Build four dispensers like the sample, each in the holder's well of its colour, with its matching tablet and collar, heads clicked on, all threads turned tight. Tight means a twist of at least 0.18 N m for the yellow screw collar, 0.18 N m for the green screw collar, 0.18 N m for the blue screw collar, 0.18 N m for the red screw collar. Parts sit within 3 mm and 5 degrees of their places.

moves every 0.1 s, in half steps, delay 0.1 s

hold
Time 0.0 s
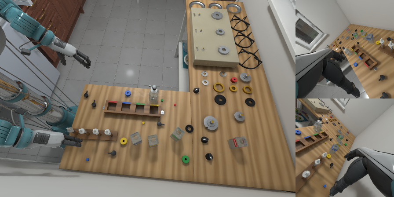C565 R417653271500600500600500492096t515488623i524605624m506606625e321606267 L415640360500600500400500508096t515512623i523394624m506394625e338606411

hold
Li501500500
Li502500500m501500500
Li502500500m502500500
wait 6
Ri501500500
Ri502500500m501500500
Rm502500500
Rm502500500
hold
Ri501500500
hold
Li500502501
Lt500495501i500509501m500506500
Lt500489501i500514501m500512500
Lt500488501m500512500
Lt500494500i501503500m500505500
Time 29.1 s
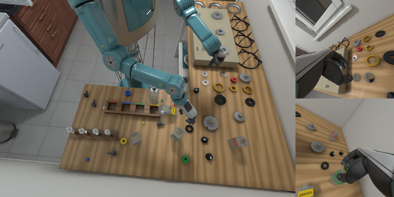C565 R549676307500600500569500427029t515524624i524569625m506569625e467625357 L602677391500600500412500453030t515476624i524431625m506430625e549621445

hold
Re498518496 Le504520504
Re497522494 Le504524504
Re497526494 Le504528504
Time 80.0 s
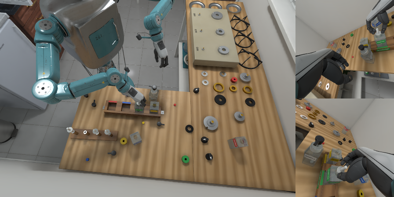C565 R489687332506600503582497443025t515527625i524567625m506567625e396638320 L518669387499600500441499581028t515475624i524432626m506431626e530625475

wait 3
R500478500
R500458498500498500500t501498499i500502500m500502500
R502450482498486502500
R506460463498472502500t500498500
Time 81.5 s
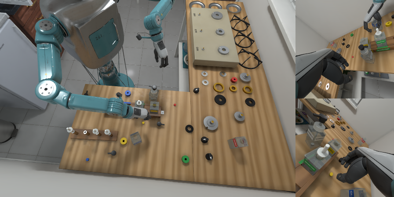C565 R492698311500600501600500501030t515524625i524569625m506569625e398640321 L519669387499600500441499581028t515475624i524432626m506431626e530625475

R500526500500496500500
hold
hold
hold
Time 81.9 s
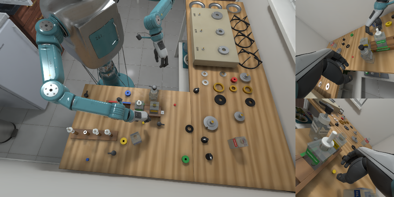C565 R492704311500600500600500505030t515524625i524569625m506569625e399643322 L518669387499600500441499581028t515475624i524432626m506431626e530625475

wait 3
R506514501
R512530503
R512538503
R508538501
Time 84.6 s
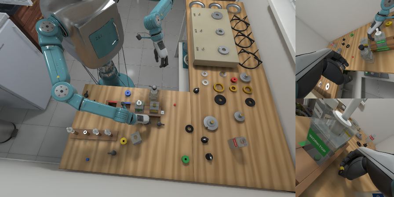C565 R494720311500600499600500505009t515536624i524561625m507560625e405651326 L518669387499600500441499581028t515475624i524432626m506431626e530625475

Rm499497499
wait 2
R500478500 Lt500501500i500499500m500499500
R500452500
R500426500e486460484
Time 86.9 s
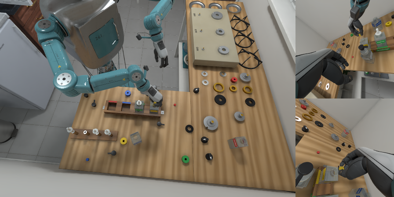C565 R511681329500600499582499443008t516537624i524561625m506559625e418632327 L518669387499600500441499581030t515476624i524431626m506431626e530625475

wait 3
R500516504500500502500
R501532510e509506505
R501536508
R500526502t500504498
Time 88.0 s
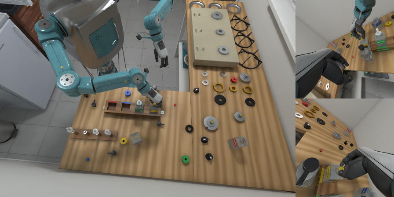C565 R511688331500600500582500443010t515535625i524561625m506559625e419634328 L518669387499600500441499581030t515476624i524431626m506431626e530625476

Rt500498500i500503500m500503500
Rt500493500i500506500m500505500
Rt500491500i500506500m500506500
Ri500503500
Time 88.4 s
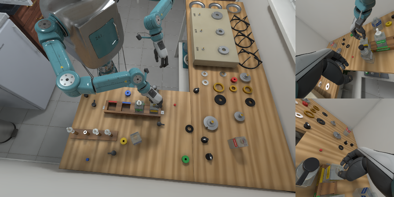C565 R511688331500600500582500443020t515531625i524567625m506564625e419634328 L518669387499600500441499581030t515476624i524431626m506431626e530625476

hold
hold
hold
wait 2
R500474500 L512500478
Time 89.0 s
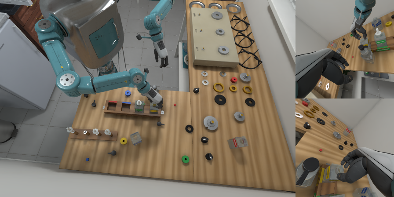C565 R511688331500600500582500443027t515525625i524568625m506568625e419634328 L518669387499600500441499581030t515476624i524431626m506431626e530625476

R498448498t500498500i500502500m501503500 L523502457
R490428485500504500500t500492500i500508500m501508500 L534502433
R480426466500510500500t500487500i500513500m500513500 L543502420
R465460442500520502500t500483500i499516500m500516500 L546502414498500498500
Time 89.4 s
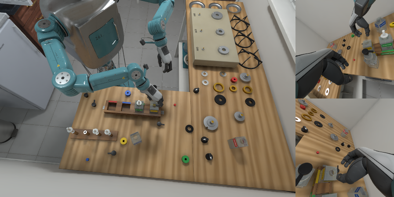C565 R509677328500600499581500441037t515521625i524574625m507574625e418630327 L524670376499600501441499581030t515476624i524431626m506430626e528626469

R452500421500528502500t500484500i499515500m500516500e462492482 L543502418
R447520412500532500500i500510500m500510500 L534502433
R447522410500532498500 L527502453
R445524412500532500500 L515500476
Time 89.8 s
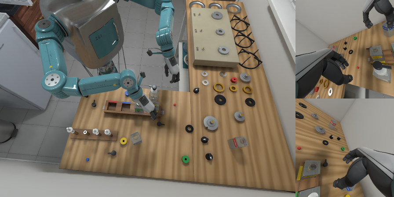C565 R499676311499600500567500426072t515504625i524591626m507591625e411628323 L533670360499600501441499581030t515476624i524431626m506430626e522626454

R445522414500530500500
R447524414500530500500e469504492
R452528421500530500500 L500500500500500498500e500492502
R467534445500522500500
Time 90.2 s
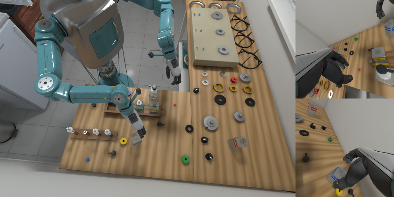C565 R488681292500600500548501412074t515502625i524591626m506591625e403630321 L534670359500600500441500581030t515476624i524431626m506430626e521627452

R483538474498512500500
R493526491
R500508498
hold
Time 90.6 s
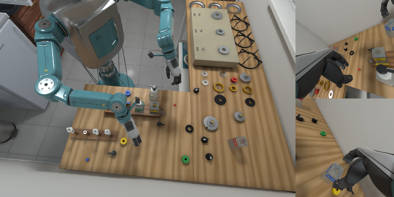C565 R484687287500600500541500409074t515502625i524591626m506591625e402632321 L534670358500600500441500581030t515476624i524431626m506430626e521625452

hold
hold
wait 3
R503514492
R506528483
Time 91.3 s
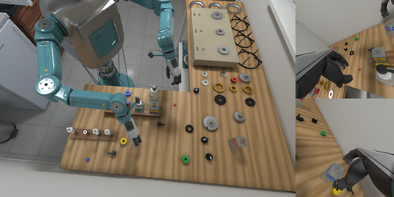C565 R484688287500600500541500409074t515502625i524591626m506591625e402632321 L534670358500600500441500581030t515476624i524431626m506430626e521625452

R505540487502498500500
R502544496t500502500i500498500m500497500
R500546500t500504500i500496500m500495500
R500538500t500507500i500493500m500493500
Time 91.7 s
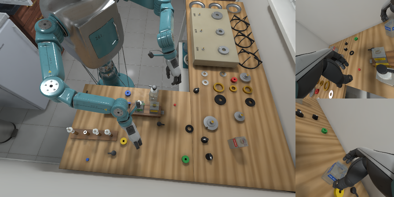C565 R485697285500600501541501409071t515503625i524590626m506590625e404636322 L534670358500600500441500581030t515476624i524431626m506430626e521625452

R500524500t500511500i500489500m500489500
R500510500t500511500i500488500m500488500
Rt500510500i500488500m500488500
Rt500504500i500495500m500498500
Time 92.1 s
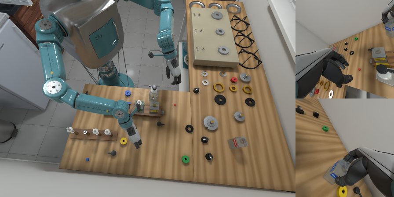C565 R485701284500600501541501409049t515514625i524578626m506578626e404639323 L534670358500600500441500581030t515476624i524431626m506430626e521625452

Rt501508499m500497498
Rt501519497i499493498m500493497
R500496500t502527494i498488497m499488496
R500476500t502525495
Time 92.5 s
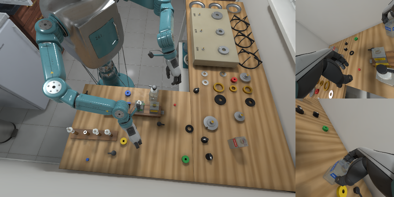C565 R485701284500600501541501409047t515515625i524577625m507577625e404639323 L534670358500600500441500581030t515476624i524431626m506430626e521625452

R500450500t502527494i499485497m499485496
R500424504
R497410510500502500500e489456491
R486416534500510500500
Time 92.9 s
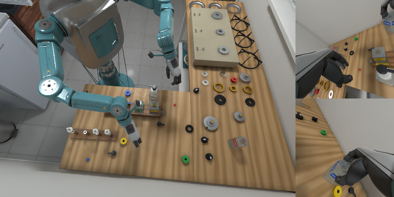C565 R485689285500600500541500409046t515515625i524576625m506576625e403635322 L534670358500600500441500581030t515476624i524431626m506430626e521625452

R477432561500518500500
R471452578500522500500
R468466588500524500500
R467474593500524502500
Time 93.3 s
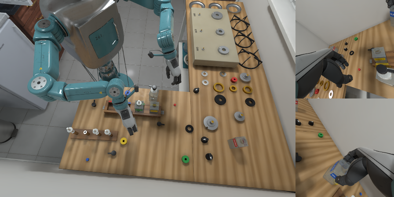C565 R480675299501600500529500404046t515515625i524576625m506576625e399628320 L534670358500600500441500581030t515476624i524431626m506430626e521625452

R465474595502524502500e508486501
R465474595502526502500e514484502
R467476595500526502500e525480505
R469490592500526502500e529470507
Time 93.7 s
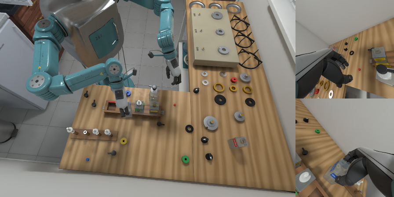C565 R473670316501600500513500401046t515515625i524576625m506576625e399626320 L534670358500600500441500581030t515476624i524431626m506430626e521626452

R470512586502526502500e531464508
R481548557502520502500e531472510
R493578525502512502500e523486507
R497576506502508500500e517496506
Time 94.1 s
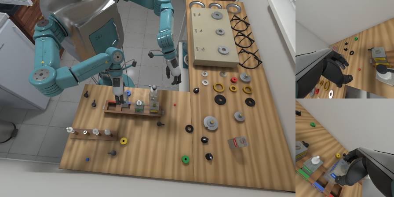C565 R467675333500600500495500400046t515515625i524576625m506576625e405620322 L534670359500600500441500581030t515476624i524431626m506430626e521626452

R498554502500504500500e510506503
R500528502500502500500e506508501
hold
hold
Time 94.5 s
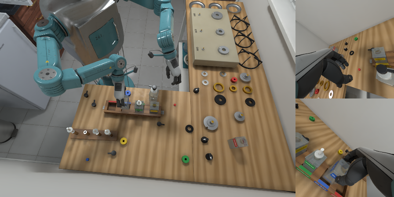C565 R467685334500600500492500400046t515515625i524576625m506576625e408620323 L534670358500600500441500581030t515476624i524431626m506430626e521625452

hold
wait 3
R504508502495498509500
R511518505488498518500e551494520
R513522509486498522500e564486529
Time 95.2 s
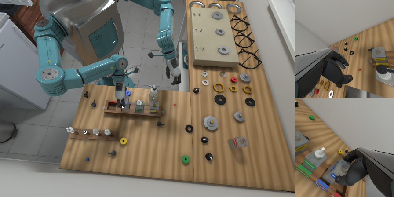C565 R467687334496600498493497400046t515515625i524576625m506576625e410620323 L534670358500600500441500581030t515476624i524431626m506430626e521625452

R513518507486498520500t501527494i498486498m500486497e558484529
R508512503491498511500e537484522
R504510504e520492512
R505508505e511498507
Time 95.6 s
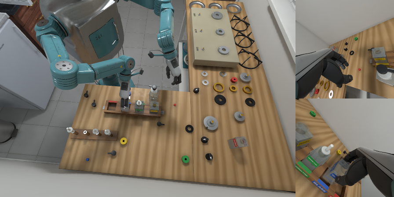C565 R469690335485598490495489401046t515515625i524576625m506576625e421617329 L534670358500600500441500581030t515476624i524431626m506430626e521625452

R509508509
R509504507
R507506505
R502508502504500498500
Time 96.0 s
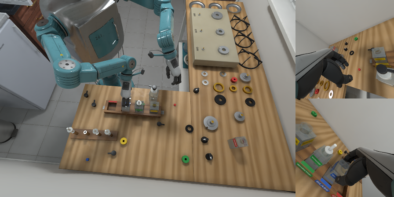C565 R470692336485598489494489401046t515515625i524576625m506576626e423617330 L534670359500600500441500581030t515476624i524431626m506430626e521625452

R496510498505500495500
R491512493509500491500
R487512491511498487500
R487514489512498486500
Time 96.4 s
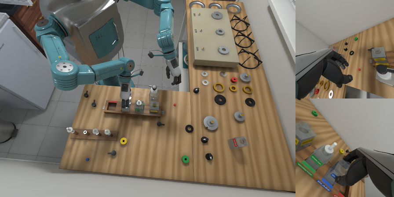C565 R469694335489599494494493400046t515515625i523576625m506576625e421619329 L534670358500600500441500581030t515476624i524431626m506430626e521625452

R487516489512500486500
R489516491509500489500
R491514493505500493500 L500500500
R494512497504500498500
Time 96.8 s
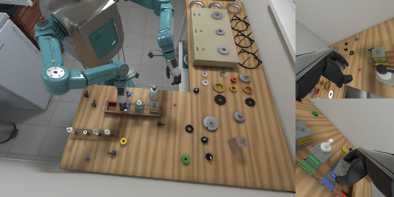C565 R467697334498600500494500400046t515515625i523576625m506576626e413620324 L534670358500600500441500581030t515476624i524431626m506430626e521625452

R498510496
hold
hold
hold
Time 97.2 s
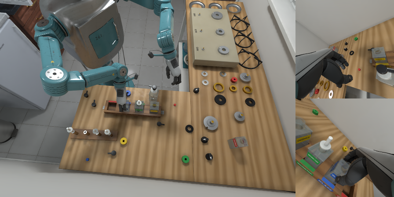C565 R467699333499600502494502400046t515515625i523576625m506576626e411621324 L534670358500600500441500581030t515476624i524431626m506430626e521625452

R500502502t500514498i500493499m500493498
R500502504t500501500i500499500m500499500
Rt500499500i500501500m500501500
Rt500499500i500502500m500502500
Rt500499500i500502500m500502500
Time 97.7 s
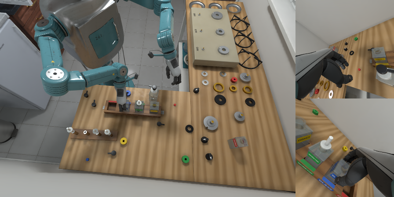C565 R467699333499600502494502400051t515512625i524578626m506578626e411622324 L534670358500600500441500581030t515476624i524431626m506430626e521625451

Rt500498500i500503500m500503500
Rt500493500i500508500m500508500
Rt500491500i500511500m500511500
hold
hold
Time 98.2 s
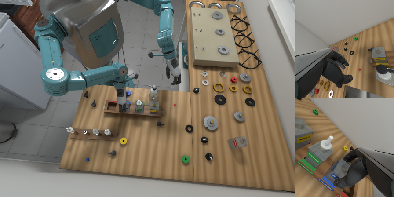C565 R467699333499600502494502400067t515505625i524588626m506588626e411622324 L534670358500600500441500581030t515476624i524431626m506430626e521625451

Rt501499500
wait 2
R500474500
R500444500 L500502496
R498418496 L498512480
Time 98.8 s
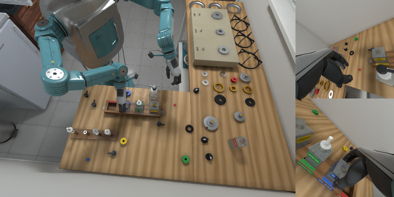C565 R467699333499600502494502400072t515503625i524590626m506590626e411621324 L534670358500600500441500581030t515476624i524431626m506430626e521625451

R491408489500498500500t500502500i500498500m500497500 L494524462500498500500
R473424463500488500500t500507500i500492500m500492500 L493528457
R454450437500476500500t500511500i500489500m500488500 L494524462500498500500
R442478420500470500500t500510500i500489500m500488500 L495514478
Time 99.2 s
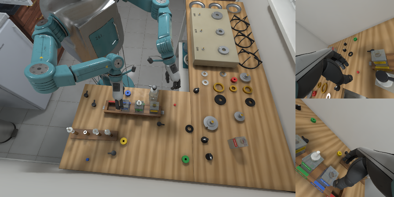C565 R465681332499600502496502400069t515504625i524589626m506588626e402613322 L533674353500600500440500580030t515476624i524431626m506430626e516628445

R437496413500468500500t500510500i500488500m500487500e378510490 L497504492
R437504411498466500500t500509500i500493500m500494500e375516501
R437504413498466500500t500509500i500494500m500495500
R435506413500468500500t500501499m500497499
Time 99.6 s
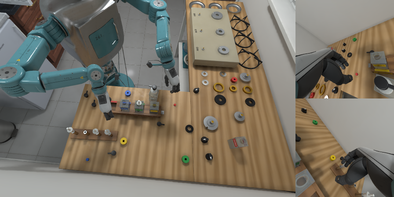C565 R451677311499600501522501402039t516518625i524573626m506572626e376614319 L533676349500600500440500580030t515476624i524431626m506430626e514629442

R437504411500468500500t500509498i499492499m500493498
R437504411498466498500t500501500i500498500m500499500
R437504411498466498500t500510498i500496499m500496499
R435504413498468500500t499499501i500503500m500503501
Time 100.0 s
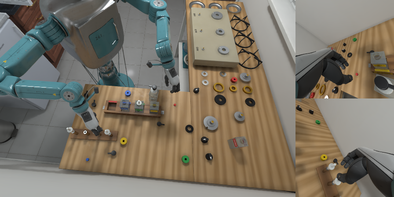C565 R438678292499600501545501411026t516525624i523567625m506567625e354621324 L533676349500600500440500580030t515476624i524431626m506430626e514629442

R437504413498468500500
R437506411500466500500
R439512413500466500500t500498500m500501500
R447534424498468500500
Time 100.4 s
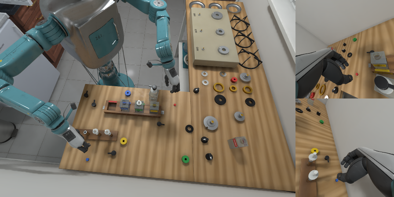C565 R424679273499600501565501424029t515525625i523569625m506569625e346624328 L533676349500600500440500580030t515476624i524431626m506430626e514629442

R456562439498470500500
R473584463498478500500
R488594485498486500500e532506482
R496582496498492500500
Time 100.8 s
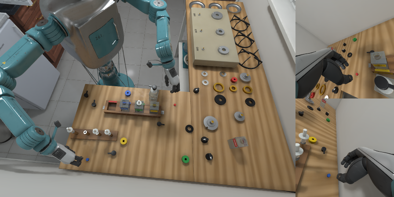C565 R415691260500600500580500439030t515524624i523569625m506569625e350625326 L533676349500600500440500580030t515476624i524431626m506430626e514629442

R500558498498496500500
R500534502500498500500
hold
hold
